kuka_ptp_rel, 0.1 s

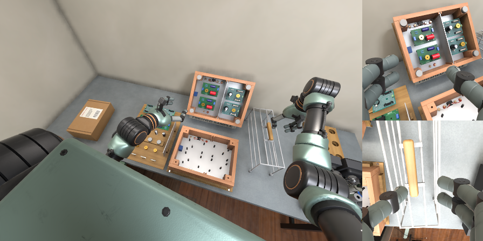R joints 47 -1 57 -1 -104 76, 639 -225 1024, -1 0 -100, 26 -97 0, 36, tips 0 -27 145, 12 26 146, -12 26 146. L joints -26 16 140 14 -44 85, 472 220 1120, 90 -20 -38, -25 -96 -10, 59, tips 0 39 146, 12 -37 147, -12 -37 147. Torso joints 859. Base. Camera 118 32 1608, 50 24 -83, 43 -90 0

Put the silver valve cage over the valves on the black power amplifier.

R: PTP_REL {A1 0.55, A2 -0.59, A3 -0.78, A4 -0.37, A5 0.36, A6 0.03}
R: GRIP(35.9)
L: PTP_REL {A1 -0.01, A2 0.11, A3 -0.01, A4 -0.01, A5 0.05, A6 0.12}
L: GRIP(59.5)
